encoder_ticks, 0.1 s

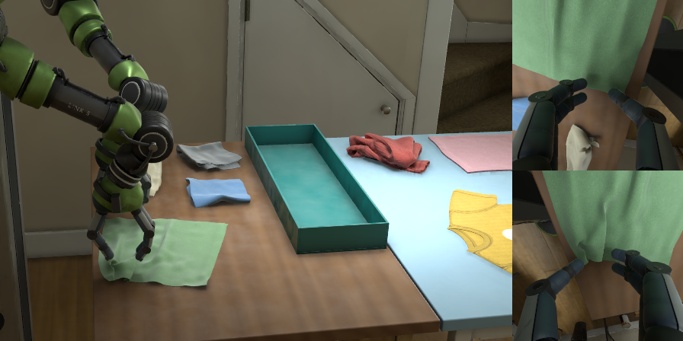R joints 0 -31 93 4 -98 5, 151 -215 55, 7 0 -100, 99 -10 7, 39, tips 0 -29 145, 12 28 146, -12 28 147. L joints -61 -14 82 27 -86 53, 164 1 51, 14 0 -99, -99 3 -14, 30, tips 0 24 146, 12 -23 147, -12 -23 147. Torso joints 835. Base. Camera 127 -1543 788, 18 90 -39, 98 -18 4
2051,1697,3106,2088,933,2101,39,0,-29,145,12,28,146,-12,28,147,1353,1893,2980,2355,1065,2653,30,0,24,146,12,-23,147,-12,-23,147,835,0,0,2048

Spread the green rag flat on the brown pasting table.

2063,1704,3107,2085,925,2096,28,0,-21,145,12,20,146,-12,19,147,1354,1893,2979,2355,1065,2653,41,0,32,146,12,-31,147,-12,-31,147,835,0,0,2048
